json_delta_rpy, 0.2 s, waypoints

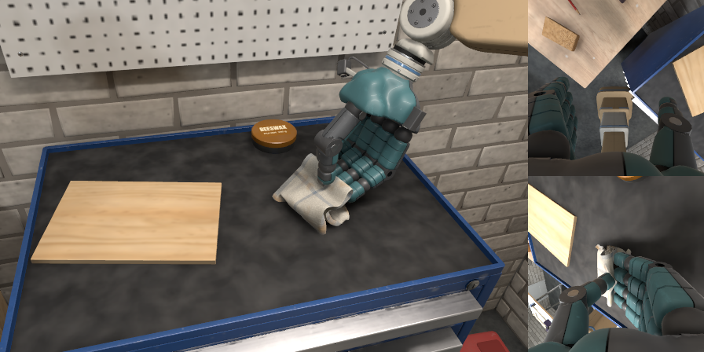R 404 -568 1023, 25 41 -87, -46 -75 -48, 0, tips 0 -15 180, 43 7 184, 14 7 184, -14 7 184, -43 7 184. L 655 -26 1133, 0 0 -100, 0 -100 0, 156, tips 0 97 180, 43 -93 183, 14 -93 183, -14 -93 183, -43 -93 183. Camera 230 3 1456, 38 -70 -61, -87 -50 4

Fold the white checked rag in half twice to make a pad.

{"right": {"position": {"x": 0.0, "y": -1.1, "z": 19.3}, "rotation": {"roll": 2.1, "pitch": -1.5, "yaw": -0.3}, "thumb": {"thumb_x": 0.0, "thumb_y": 11.7, "thumb_z": -4.6}, "index": {"index_x": 0.0, "index_y": -4.6, "index_z": -1.8}, "middle": {"middle_x": 0.0, "middle_y": -4.6, "middle_z": -1.8}, "ring": {"ring_x": 0.0, "ring_y": -4.6, "ring_z": -1.8}, "little": {"little_x": 0.0, "little_y": -4.5, "little_z": -1.8}}, "left": {"position": {"x": -0.1, "y": 0.0, "z": 0.2}}}
